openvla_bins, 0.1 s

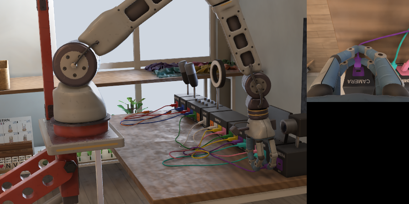R 326 190 1478, 11 97 22, -28 -18 94, 0, tips 19 -3 146, 18 6 147, -18 14 146, -18 -15 145. Base. Camera 527, -3 -98 -20

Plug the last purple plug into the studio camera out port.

129 128 129 128 125 128 0 128 128 128 128 128 128 128 128 128 128 128 128 128 128 128
